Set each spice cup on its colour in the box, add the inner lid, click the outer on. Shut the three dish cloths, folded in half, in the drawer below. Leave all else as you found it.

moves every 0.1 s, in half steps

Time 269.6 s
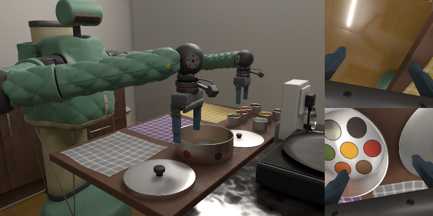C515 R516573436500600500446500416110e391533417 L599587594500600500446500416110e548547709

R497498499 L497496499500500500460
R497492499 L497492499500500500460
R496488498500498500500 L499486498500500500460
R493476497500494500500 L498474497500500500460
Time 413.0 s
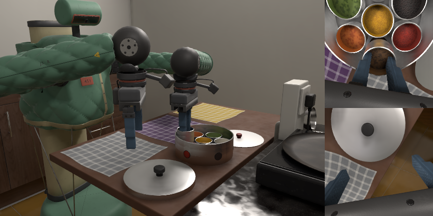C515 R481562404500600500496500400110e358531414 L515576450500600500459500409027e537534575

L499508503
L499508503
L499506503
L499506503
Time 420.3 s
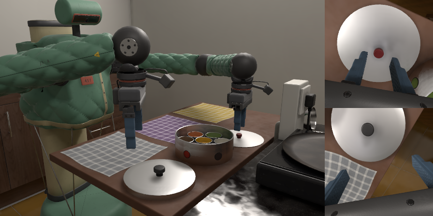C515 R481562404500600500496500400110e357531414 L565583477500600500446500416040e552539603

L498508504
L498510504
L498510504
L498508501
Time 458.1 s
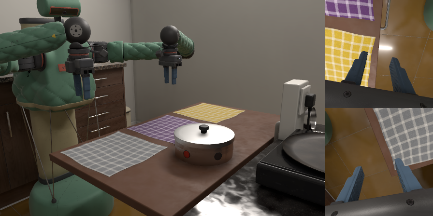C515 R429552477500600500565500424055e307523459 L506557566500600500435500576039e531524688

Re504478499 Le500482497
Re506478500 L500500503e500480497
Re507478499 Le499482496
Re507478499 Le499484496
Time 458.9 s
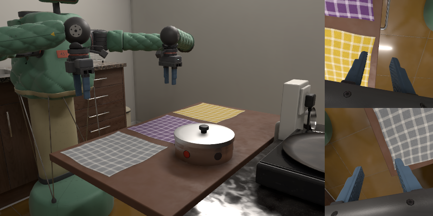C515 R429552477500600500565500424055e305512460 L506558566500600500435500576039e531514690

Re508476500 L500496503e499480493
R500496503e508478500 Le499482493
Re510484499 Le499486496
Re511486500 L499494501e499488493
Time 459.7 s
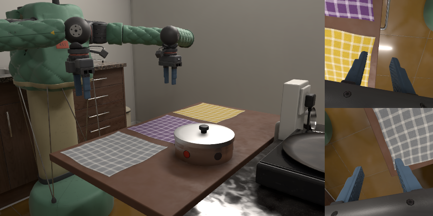C515 R430552477500600500565500424055e304504460 L506558566500600500435500576039e530507690

hold
hold
hold
L497500503499500499492
L491506503496498496500
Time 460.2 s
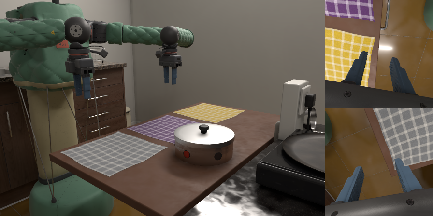C515 R430552477500600500565500424055e304504460 L506558566500600500435500576039e530507690

L481518504493498493500
L473526503489496491500
L463538501485494487500
L456548500484494482500
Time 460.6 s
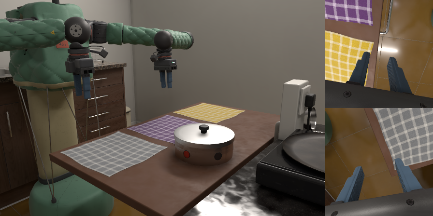C515 R430552478500600500565500424055e304504460 L501564566507599493433510573031e530510692

L452552501482494481500
L452552501481494482500
L452552501481492482500
L450552502481492482500
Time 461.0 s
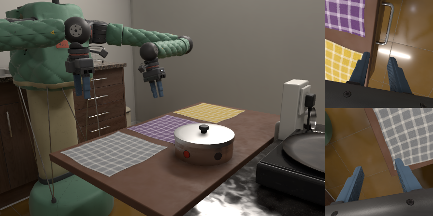C515 R430552477500600500565500424055e304504460 L491575566521596481432529567031e529518692

L453552502481494482500e492540488
L457554501482494481500
L468560495482494481500
L481566491485496484500
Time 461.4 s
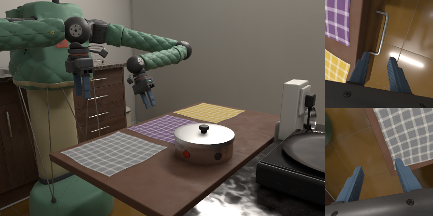C515 R429552477500600500565500424055e304503460 L482587565535589470434546559031e527527690

L498568486486498488500
L513566482490498490500
L520556484493500493500e492528491
L517542487495500494500e495518491
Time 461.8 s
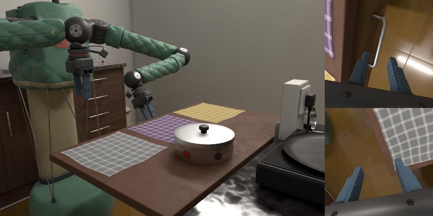C515 R430552477500600500565500424055e304503460 L484601561542583464437555555031e525536688

L512526492496500496500
L506516497
L503506500
hold
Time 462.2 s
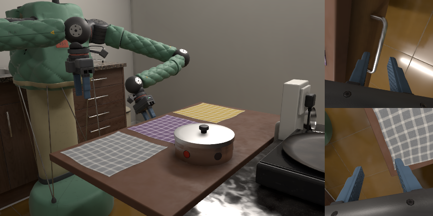C515 R430552477500600500565500424055e304503460 L486606560543582463438557554031e524538688

hold
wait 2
L501498501
L503502500
L504504499
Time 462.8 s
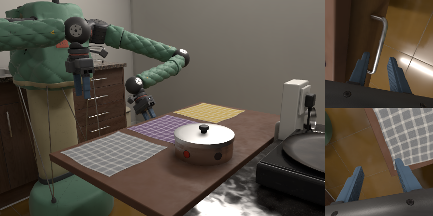C515 R430552477500600500565500424055e304503460 L486606560543582463438557554031e524538688

L506506497
L506506497
L503508497
L503508497
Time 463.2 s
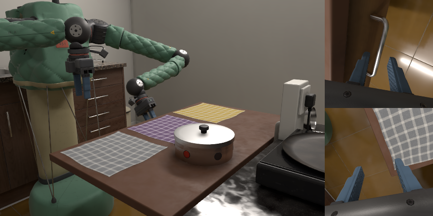C515 R430552477500600500565500424055e304503460 L487608559543582463438557554031e524539687

L506506497
L506506497
L506506497
L504508499
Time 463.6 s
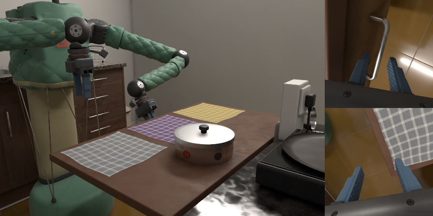C515 R430552477500600500565500424055e304503460 L488610558543582463438557554031e523539687

L504506499
L503508497
L504506496
L506508497
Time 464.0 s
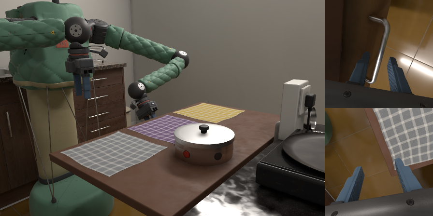C515 R430552477500600500565500424055e304503460 L489612557543582463438557554031e523540686

L506506497
L506508497
L504506496497500500500
L503508497
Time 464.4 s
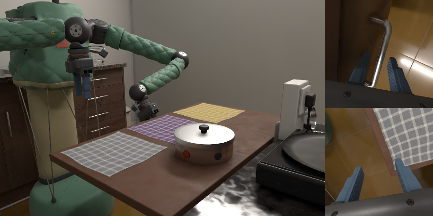C515 R430552477500600500565500424055e304503460 L491614556543582462438558553031e523541686

L504506499
L504504499
L503502500
L500500500
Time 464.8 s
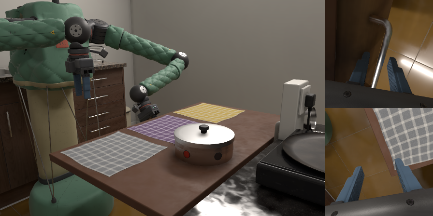C515 R430552477500600500565500424055e304503460 L491616555543582462438558553031e523542686

hold
hold
L501498501500500500468
hold
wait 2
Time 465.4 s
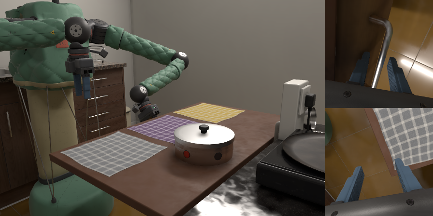C515 R430552477500600500565500424055e304503460 L491616555543582462438558553031e522542686

hold
hold
hold
hold
hold
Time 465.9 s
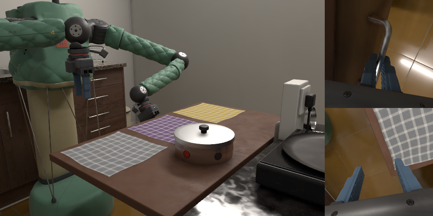C515 R430552477500600500565500424055e304503460 L491616555543582462438557553009e522542686

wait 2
L500496503
L498496504
L495496507
L491496508
L488496511
L485496514
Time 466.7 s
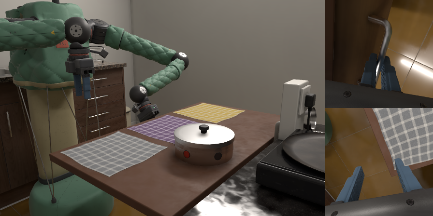C515 R430552477500600500565500424055e304503460 L491616555544582462438558553009e522542686

L484496515e502496496
L484496515e502496496
L484496515
L484496515503502500500
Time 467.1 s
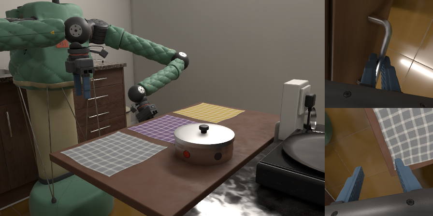C515 R430552477500600500565500424055e304503460 L489616557544581462438558553009e523542687

L484496515
L485496514
L487496515
L488496514
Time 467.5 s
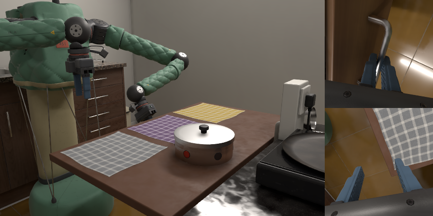C515 R430552477500600500565500424055e304503460 L487616559544582462438558553009e522542687

L490496512
hold
hold
hold
L490496510
